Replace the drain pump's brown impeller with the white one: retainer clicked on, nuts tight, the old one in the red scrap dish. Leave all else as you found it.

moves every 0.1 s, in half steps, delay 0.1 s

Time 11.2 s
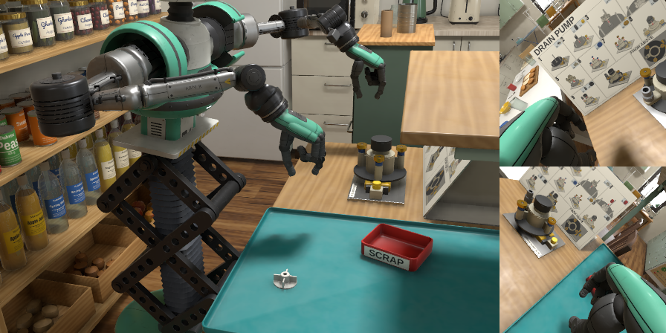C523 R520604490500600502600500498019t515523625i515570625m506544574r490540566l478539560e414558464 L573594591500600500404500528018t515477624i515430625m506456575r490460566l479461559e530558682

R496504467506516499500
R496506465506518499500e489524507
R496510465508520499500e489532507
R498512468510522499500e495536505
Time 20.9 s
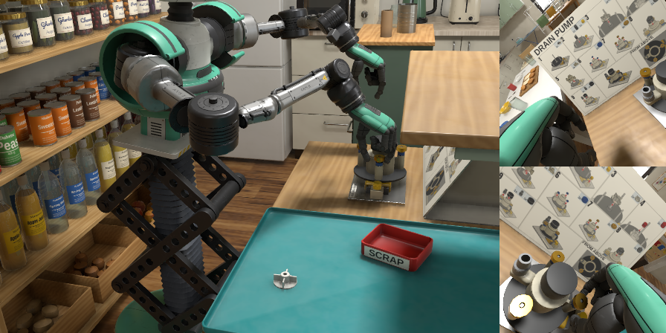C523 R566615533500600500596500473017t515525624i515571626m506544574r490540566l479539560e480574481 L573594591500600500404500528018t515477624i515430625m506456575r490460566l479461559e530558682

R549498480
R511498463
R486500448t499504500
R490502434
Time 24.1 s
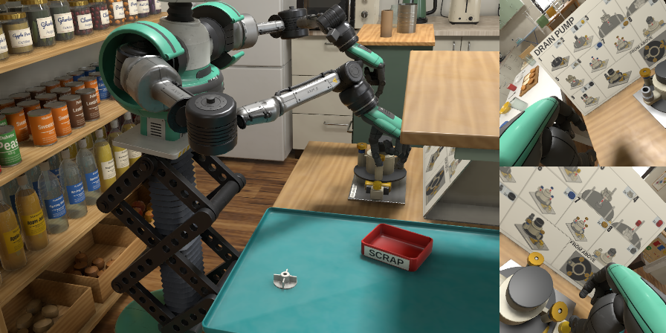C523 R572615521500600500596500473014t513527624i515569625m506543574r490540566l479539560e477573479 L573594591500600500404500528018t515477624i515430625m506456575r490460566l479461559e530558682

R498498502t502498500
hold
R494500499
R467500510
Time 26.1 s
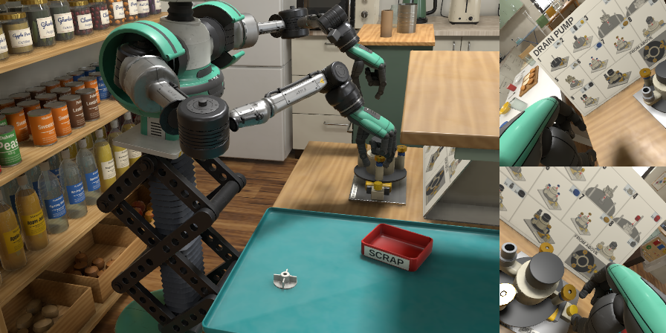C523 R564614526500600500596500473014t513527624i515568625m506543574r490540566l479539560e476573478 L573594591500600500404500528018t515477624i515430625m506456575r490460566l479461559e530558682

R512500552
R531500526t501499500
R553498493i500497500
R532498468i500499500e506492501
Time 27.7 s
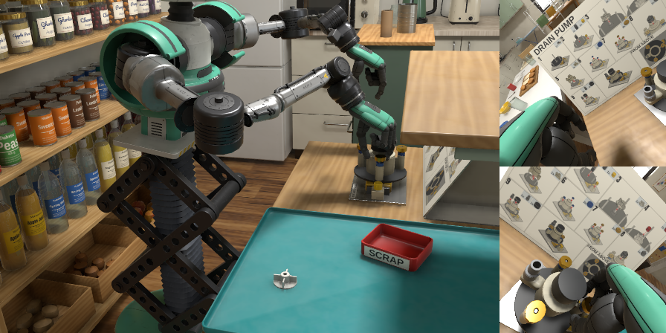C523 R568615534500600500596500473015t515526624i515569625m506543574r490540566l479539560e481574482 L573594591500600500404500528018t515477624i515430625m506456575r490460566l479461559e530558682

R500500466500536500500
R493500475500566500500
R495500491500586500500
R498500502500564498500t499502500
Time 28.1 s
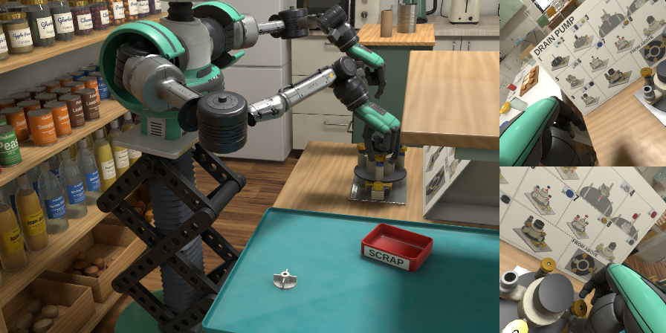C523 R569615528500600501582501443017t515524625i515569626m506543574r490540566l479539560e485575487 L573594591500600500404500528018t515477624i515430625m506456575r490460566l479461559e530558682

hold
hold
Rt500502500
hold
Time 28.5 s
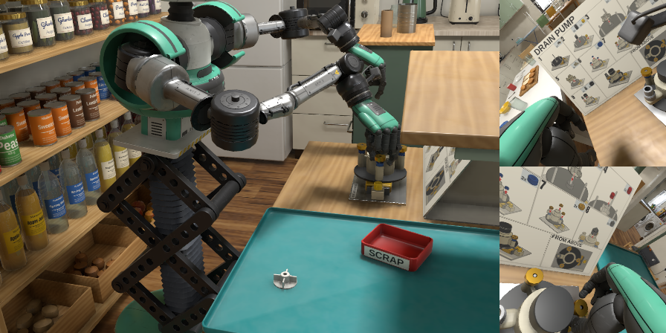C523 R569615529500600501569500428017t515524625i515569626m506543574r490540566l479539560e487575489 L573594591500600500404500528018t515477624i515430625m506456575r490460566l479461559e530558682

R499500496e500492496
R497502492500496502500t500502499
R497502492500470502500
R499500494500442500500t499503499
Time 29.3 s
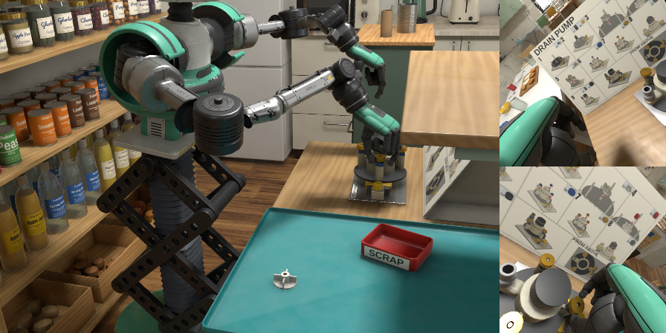C523 R568615526499600500596501471015t515526624i515569626m506543574r490540566l479539560e478573479 L573594591500600500404500528018t515477624i515430625m506456575r490460566l479461559e530558682

R481498471t500501500
R447498503t500498500
R464498530
R503498543
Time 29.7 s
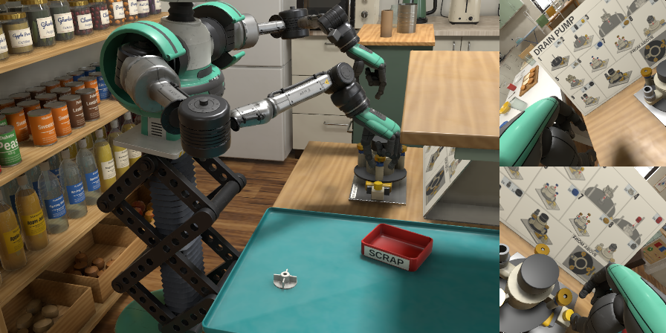C523 R564615523500600500597500475015t515526624i515569626m506543574r490540566l479539560e473573476 L573594591500600500404500528018t515477624i515430625m506456575r490460566l479461559e530558682

R515500554
R512500552
R532498530e533494526
R555498499i501494499e531490524
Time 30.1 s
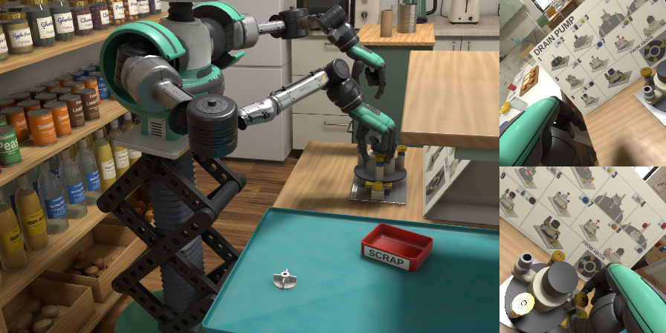C523 R566615532500600500597500475017t515525624i515572626m506544574r490540566l479539560e480574481 L573594591500600500404500528018t515477624i515430625m506456575r490460566l479461559e530558682

R532496472
R494500455i500499500
R487500440t497506499
R492502436
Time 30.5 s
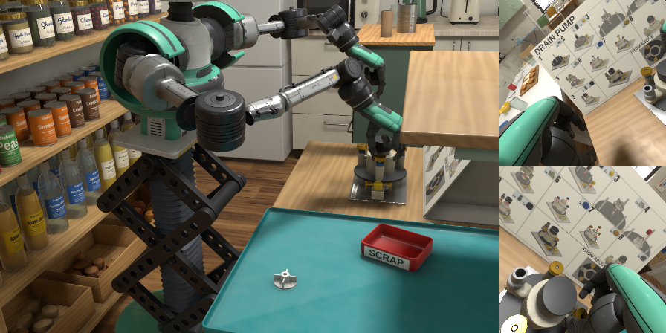C523 R571614528500600500597500475023t522518625i515568625m506543574r490540566l479539560e478573480 L573594592500600500404500528018t515477624i515430625m506456575r490460566l479461559e530558682

R470500464t493511499
R443500503t498504500
R464498532t500500501
R502498545e524498517
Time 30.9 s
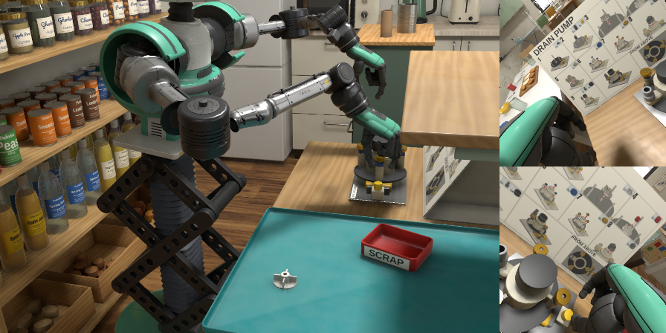C523 R564615522500600500597500475014t514527624i515568626m506543574r490540566l479539560e473574476 L573594591500600500404500528018t515477624i515430625m506456575r490460566l479461559e530558682

R515500554t501499500e535498525
R512500550e531500524
R531500528e533500526
R553498499
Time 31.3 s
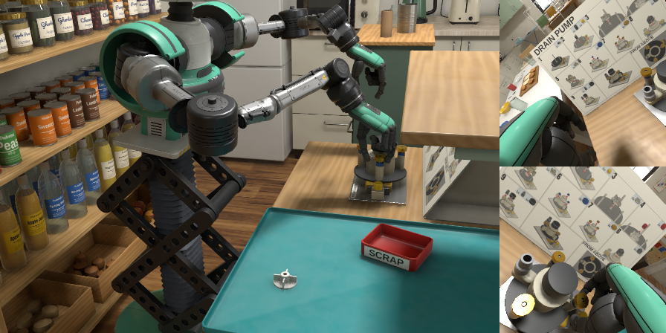C523 R567615532500600500597500475017t515526625i515572626m506544575r490540566l479539560e480573481 L573594591500600500404500528018t515477624i515430625m506456575r490460566l479461559e530558682

R532498472
R496498455
R487500440
R490500436t493508499
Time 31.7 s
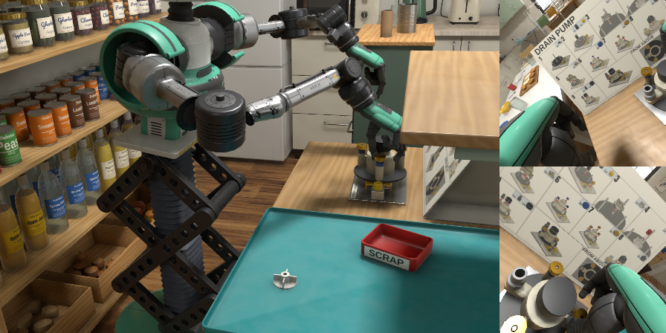C523 R571614528500600500597500475023t522518626i515568626m506543574r490540566l479539560e478573480 L573594592500600500404500528018t515477624i515430625m506456575r490460566l479461559e530558682

R468500464t493512498
R443502503t498504499
R464500532t500499500e491498493
R502498545
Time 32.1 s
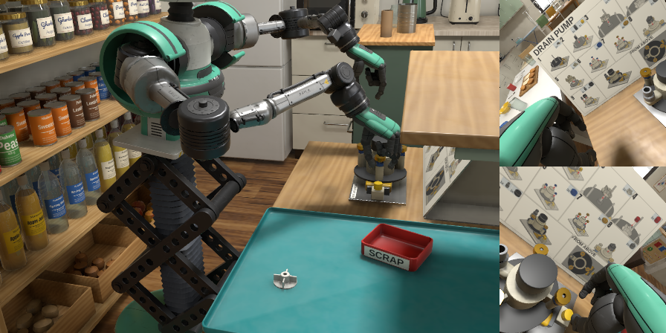C523 R564615522500600500597500475014t514527624i515568626m506543574r490540566l479539560e473573475 L573594591500600500404500528018t515477624i515430625m506456575r490460566l479461559e530558682

R515498554
R512500550
R531500528
R553498499
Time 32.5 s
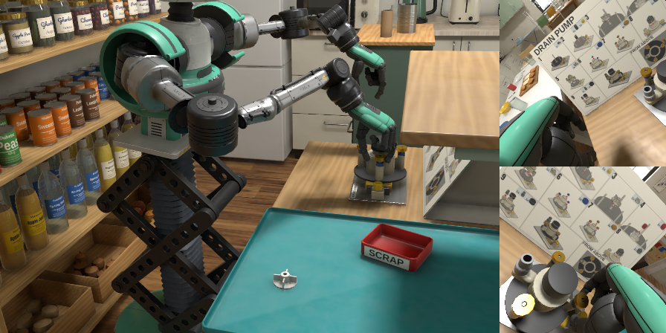C523 R567615532500600500597500475017t514526624i515572626m506544575r490540566l479539560e480574481 L573594591500600500404500528018t515477624i515430625m506456575r490460566l479461559e530558682

R532496472
R496500455
R487500440t497506499e466492469
R494500435t494508499
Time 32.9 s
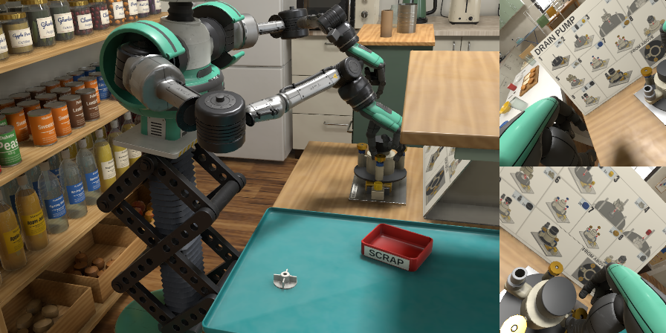C523 R571614528500600500597500475023t521518625i515568626m506543574r490540566l479539560e478573480 L573594592500600500404500528018t515477624i515430625m506456575r490460566l479461559e530558682

R487500462t494512498
R474504501500502500500t499504499
R482500532500516500500t500499500
R498498544500536500500
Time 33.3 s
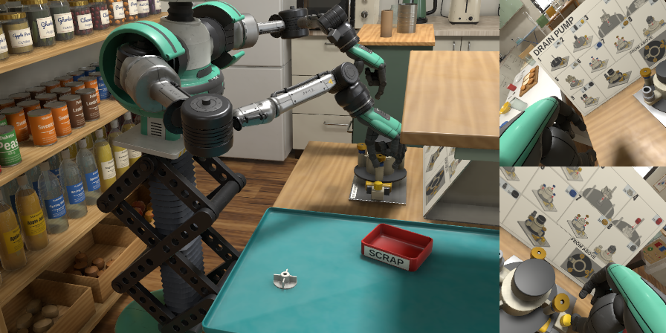C523 R568615522500600500596500473013t514527624i515568626m506543574r490540566l479539560e476573478 L573594591500600500404500528018t515477624i515430625m506456575r490460566l479461559e530558682

R506500533500566500500
R502500512500586500500e561502556
R500500502500564500500
R500498500498528500500
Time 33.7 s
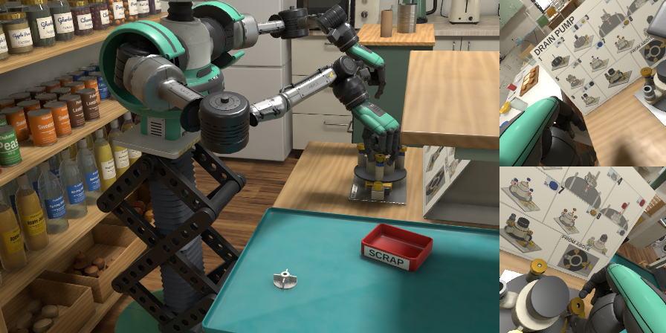C523 R568615527500600501574500432017t514524624i515568626m506543574r490540566l479539560e486574487 L573594591500600500404500528018t515477624i515430625m506456575r490460566l479461559e530558682

Rt502502500
hold
Rt501501500i500497500
Ri500494500
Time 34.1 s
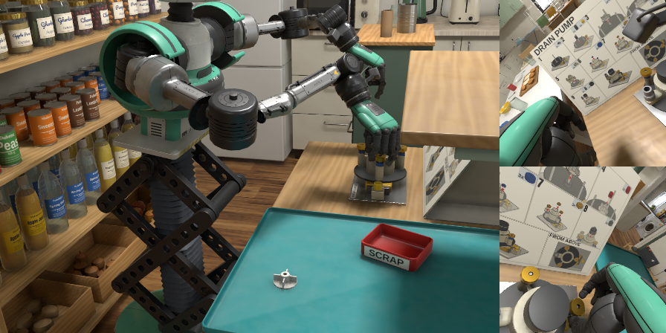C523 R568615527500600500570500428017t515524625i515568626m506543574r490540566l479539560e487574488 L573594591500600500404500528018t515477624i515430625m506456575r490460566l479461559e530558682

Rt500503499i500498499
R500498500t501509498i501495498m500500499r500500499l500500498
Rt501515497i501490497m500500497r500500497
R500498500t502519495i502487496l501500497
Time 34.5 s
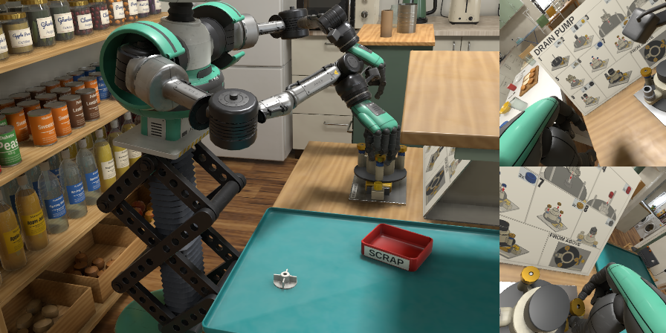C523 R568615528500600500570500429012t514525624i516562624m506544574r490540565l478539559e487574488 L573594591500600500404500528018t515477624i515430625m506456575r490460566l479461559e530558682

Rm500500497r500500497
Rt502518495i502488496m500500497r500500497l501501497
Rm500500497r500500497
Rm500500497r500500497l500500498
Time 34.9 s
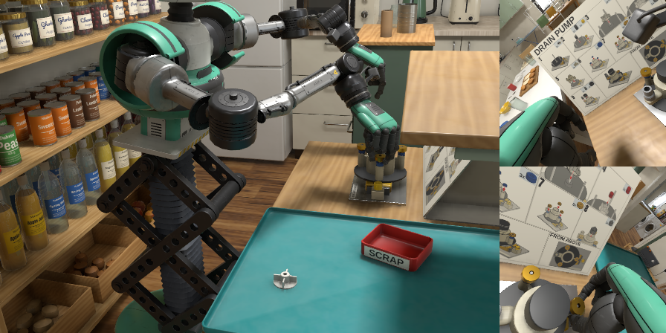C523 R568615528500600500570500429010t514527624i516560624m506544570r490540561l479540556e487574488 L573594591500600500404500528018t515477624i515430625m506456575r490460566l479461559e530558682

Rt503518495m500500497r500501497l500500498
hold
R502498498500498500500t504518495m500500497r500501498l500501498
R502496498500484500500
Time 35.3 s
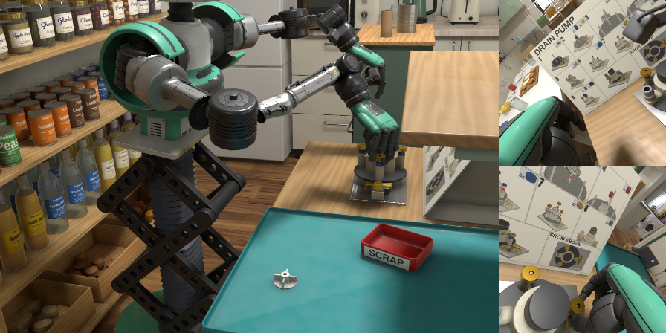C523 R568615528500600500570500429009t513527624i516559624m506544566r490541558l479540553e487574488 L573594591500600500404500528018t515477624i515430625m506456575r490460566l479461559e530558682

R502492498500466500500i501490496m500500497r499501498l500501498
R502492498500436500500
R502494498502408500500
R502494500502394500500m500501499r500502500e444488451
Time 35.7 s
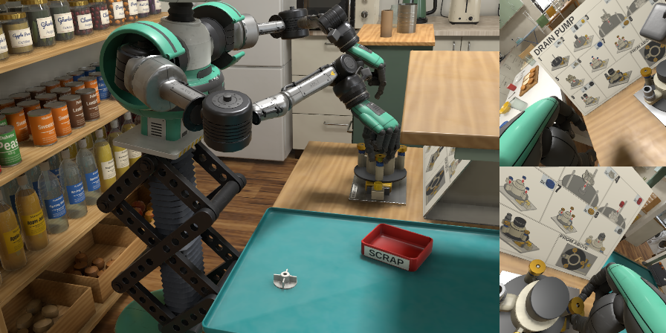C523 R568614527499600499589501455008t514528624i516559624m506544563r490542556l478541551e480574481 L573594591500600500404500528018t515477624i515430625m506456575r490460566l479461559e530558682

R500494500502392498500
R500492500502392498500i502487496r500501500
R500494500502398498500t501514496
R500494502502432496500t500512497i503484495
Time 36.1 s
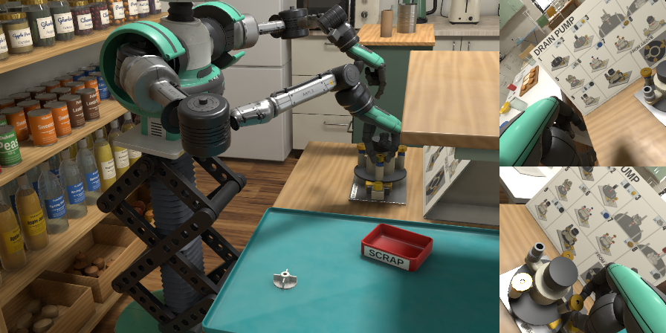C523 R568614527499600499596501529007t516532623i515562625m507545562r490543556l478541551e473573476 L573594591500600500404500528018t515477624i515430625m506456575r490460566l479461559e530558682

hold
Ri503483494
Ri503482494
Rt502507498i502486495
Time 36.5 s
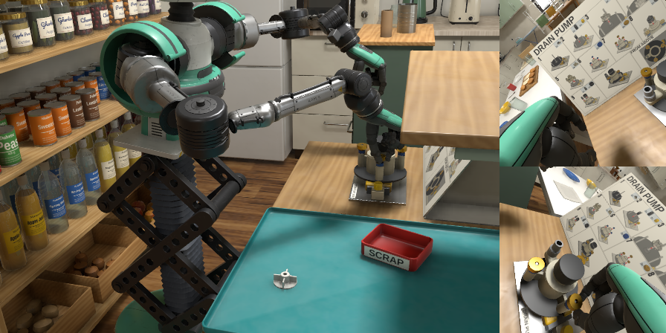C523 R569614527501600500588499547003t514535623i516561625m507545562r490543556l478541551e473573476 L573594591500600500404500528018t515477624i515430625m506456575r490460566l479461559e530558682

Rt501503499i501495498
R494496503500502502500t500499500i500501500
Rt500499500i500501500
Rt501498500i501501500
Rt501497500i501500499
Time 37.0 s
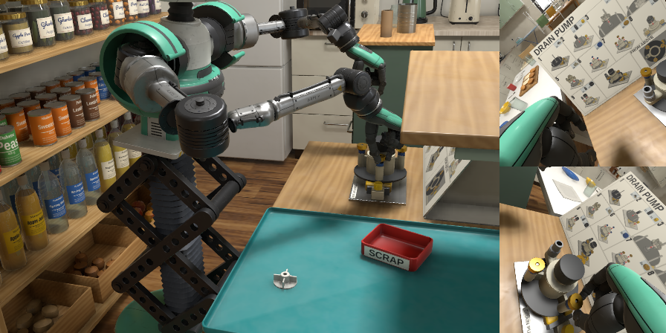C523 R568613527500600500589500546007t513533623i515565625m507545562r490543556l478541551e473573476 L573594591500600500404500528018t515477624i515430625m506456575r490460566l479461559e530558682

Rt501496500i501502499
R498502502500498500500
R498506502500500500500t500498500
R500506500500530500500
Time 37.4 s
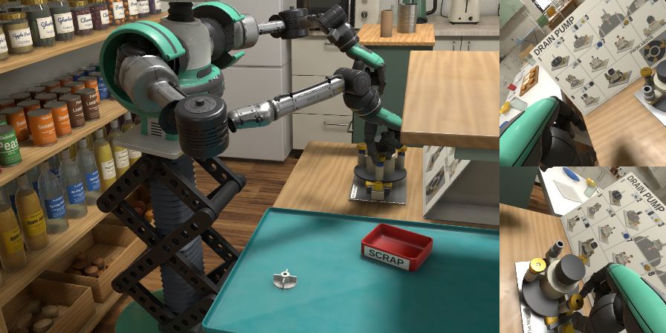C523 R568614527500600500589500546012t514529623i516568624m507545562r490543556l478541551e473573476 L573594591500600500404500528018t515477624i515430625m506456575r490460566l479461559e530558682

R500504500500566500500
R500500500500586498500
R500498502500590498500t500497501i499500501m500499505r500498503l500500503e524496515
R500498502500590500500t501496501i499501501m500499506r500499503l500499503
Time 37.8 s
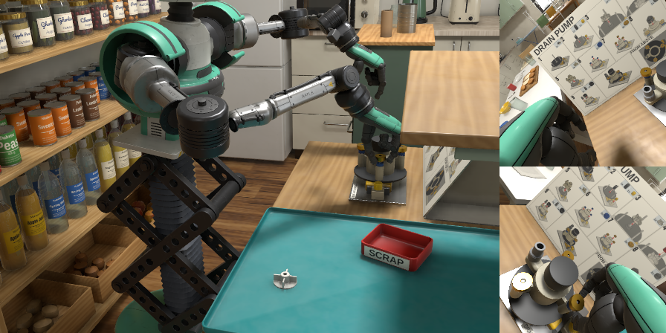C523 R568615527500600501600500495013t514529623i516568625m507544564r490543557l478541552e475573477 L573594591500600500404500528018t515477624i515430625m506456575r490460566l479461559e530558682

R500498502498590500500m500500506r500498506l501498506
R500498500498592500500m500500503r500499505
R500498502498588500500t501499500m500500502r500499505l501499504
R500498502498558500500m500500502r500500502
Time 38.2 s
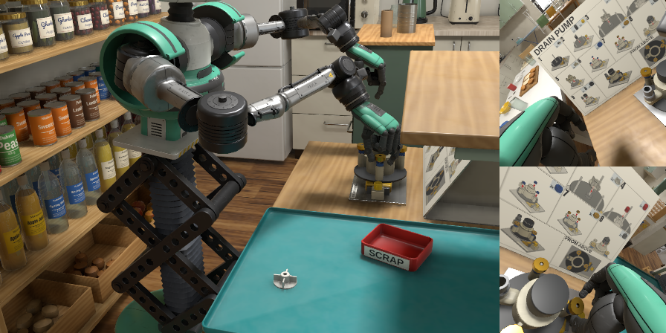C523 R568614527501600501577500436017t514524624i515569625m507544569r490541564l479539558e484574485 L573594591500600500404500528018t515477624i515430625m506456575r490460566l479461559e530558682

R500500502498524502500m500500502r500500501
Rm500500502
Rm500500502
R498500500500500500500i500499500m500500503r500500502l500500501
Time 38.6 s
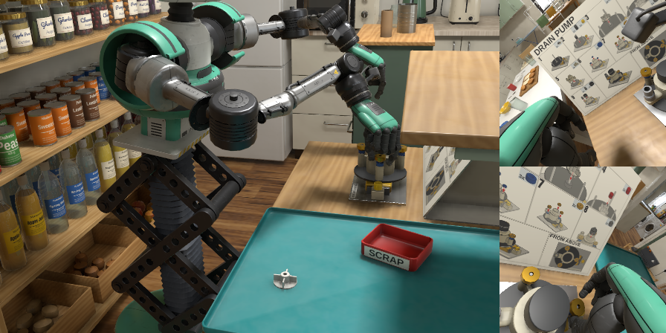C523 R568614527500600500570500429018t514524624i515569625m507543572r490541565l479539559e487575488 L573594591500600500404500528018t515477624i515430625m506456575r490460566l479461559e530558682

R500500500t501505499i500495499m500500502r500500501l500500501
R500502498500496500500t501511498i501489497m500500498r500500498l500501498e499492496
R502500498500472500500t502516497i502486496l501500497
R502500498500444500500t501500501i499505501m499500501r500500501l500500501
R502500496500428500500i499509502l500500502
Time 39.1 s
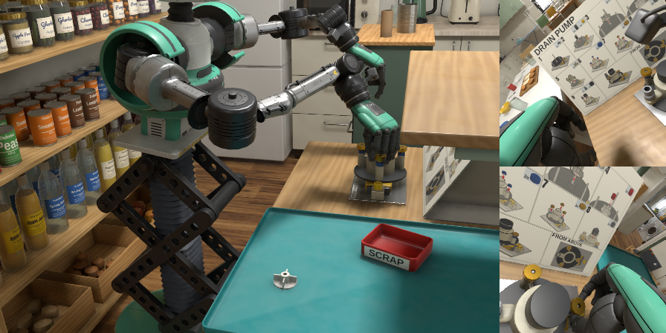C523 R568615528500600500579500438010t515527624i516560623m507543571r490541563l479539557e483574484 L573594592500600500404500528018t515477624i515430625m506456575r490460566l479461559e530558682

R503500492500428500500i499510502m500500502l500500502
R511498473500452500500i499503501m500500501
R516496452e476490479
R484496466502494500500i500498500e471490476
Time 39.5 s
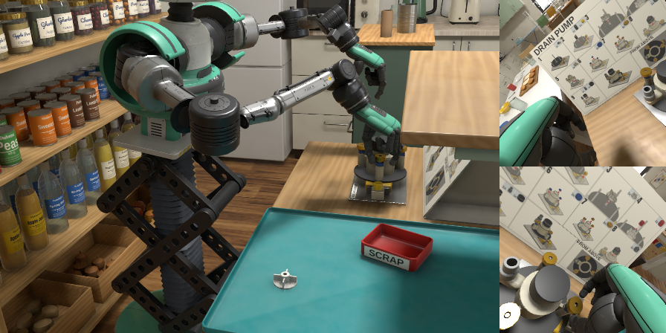C523 R569615524499600499597500474017t515525625i515570626m506543574r490541566l479539560e477573478 L573594591500600500404500528018t515477624i515430625m506456575r490460566l479461559e530558682

R448498499
R460498529500500498500
R501498542
R516500552
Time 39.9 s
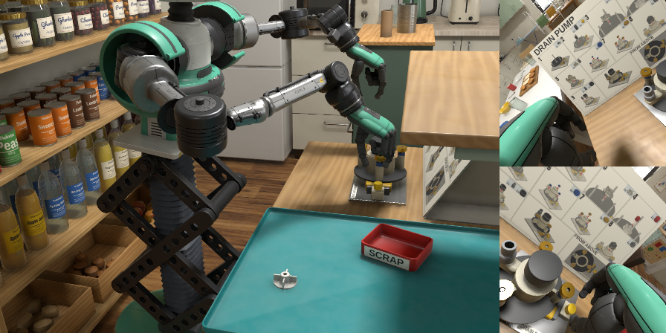C523 R564614524501600500597499475016t515525625i515569626m506543574r490541566l479539560e475573477 L573594591500600500404500528018t515477624i515430625m506456575r490460566l479461559e530558682

R511502554
R528500532
R552498501
R536496472
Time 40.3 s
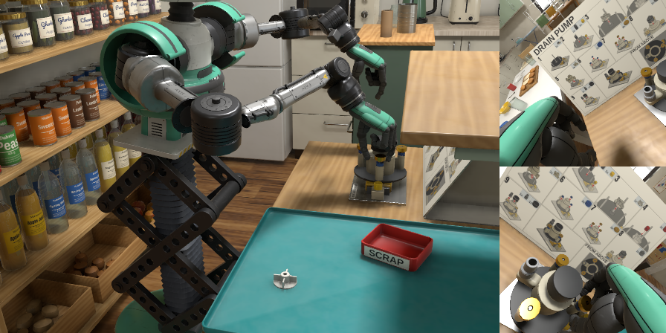C523 R569614532500600500597500475016t515525625i515569626m506543574r490541566l479539560e482573482 L573594591500600500404500528018t515477624i515430625m506456575r490460566l479461559e530558682

R497498457e480492481
R487500442t497506499e468490470
R492500435t493507499
R473500460500500500500t493512498
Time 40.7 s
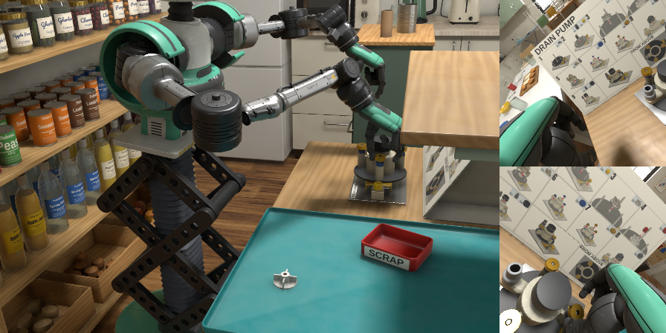C523 R570614524500600500597500475022t518519626i515569626m506543574r490541566l479539560e477572478 L573594592500600500404500528018t515477624i515430625m506456575r490460566l479461559e530558682

R443500501t498505499
R460500531t500500499
R498498544t501498500
R516500552
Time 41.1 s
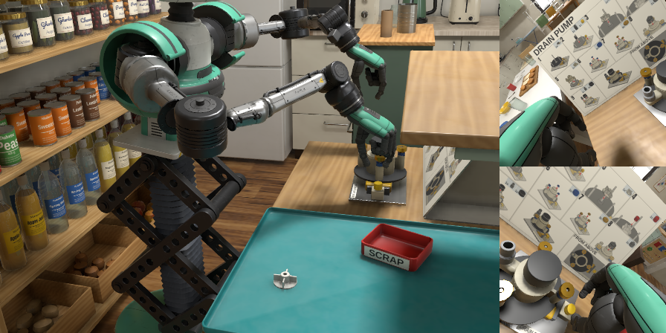C523 R564614525500600500597500475014t514527624i515569626m506543574r490541566l479539560e475573477 L573594591500600500404500528018t515477624i515430625m506456575r490460566l479461559e530558682

R508500551
R512502534
R523502507500500500500i501494499
R517500480500514500500i501495499e507492505
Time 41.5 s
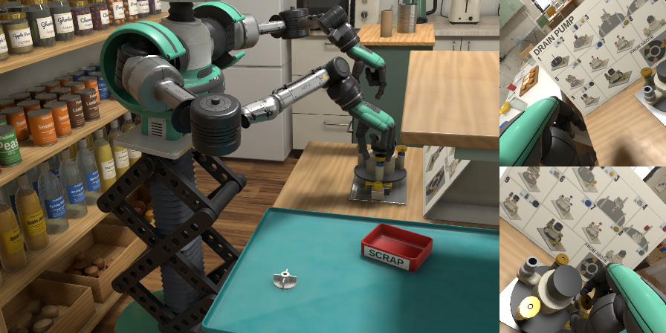C523 R567614532500600500597500475016t515526624i515570626m506543574r490541566l479539560e480574481 L573594591500600500404500528018t515477624i515430625m506456575r490460566l479461559e530558682

R500498466500532500500i500499499
R493500473500564500500
R497500490500588500500
R500498502498568498500
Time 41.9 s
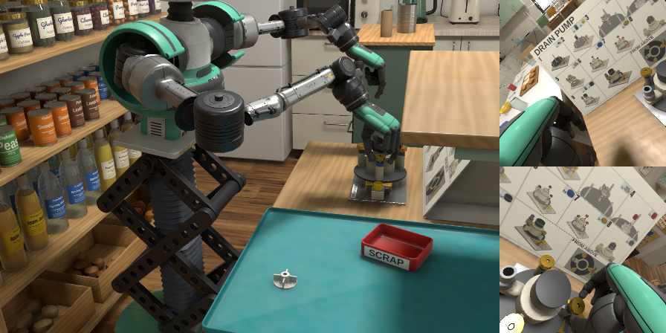C523 R568615527499600501584501446016t515525624i515568625m506543574r490541566l479539560e484574485 L573594591500600500404500528018t515477624i515430625m506456575r490460566l479461559e530558682

R500498504498530500500
hold
Rt502502500
Rt502501500
